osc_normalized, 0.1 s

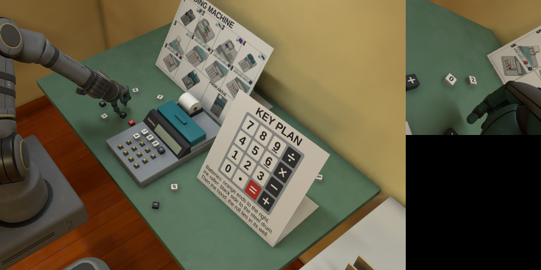R 466 246 43, 0 0 -100, 89 46 0, 16, tips 13 20 104, 13 59 105, 6 37 63. Base. Camera 20 -746 1101, 41 52 -75, 79 -61 1

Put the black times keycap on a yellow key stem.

[-0.003, -0.002, -0.034, 0.000, 0.000, 0.000, 0.60, 0.000, 0.000, 0.000, 0.000, 0.000, 0.000, 0.000, 0.000, 0.000, 0.000, 0.000, 0.000]
